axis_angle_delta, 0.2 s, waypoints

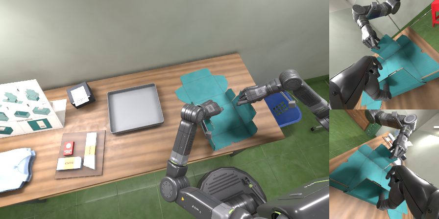R 482 -93 127, 16 14 -98, 11 98 15, 29, tips 16 16 107, 16 77 107, 6 44 75, -9 40 66, -21 39 60. L 487 96 129, 16 -14 -98, -7 99 -15, 30, tips 15 -16 107, 16 -78 108, 6 -43 75, -10 -40 66, -21 -39 59. Base. Camera 245 412 910, 41 -14 -90, -36 -93 -3

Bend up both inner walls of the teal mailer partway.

right position: 0.1 -5.4 2.0; rotation: 1.00 0.04 0.01 1.2; gripper: 2.9; thumb: 0.0 0.1 -0.1; middle: 0.0 0.0 -0.1; ring: 0.0 0.0 0.0; little: 0.0 0.0 -0.1
left position: -0.1 5.4 2.0; rotation: -0.99 0.12 -0.02 1.0; gripper: 2.9; thumb: 0.1 -0.1 -0.1; index: -0.1 0.0 0.0; middle: 0.0 0.0 0.0; ring: 0.0 0.0 0.0; little: 0.1 0.0 0.1
base: 0.0 -0.1 0.0
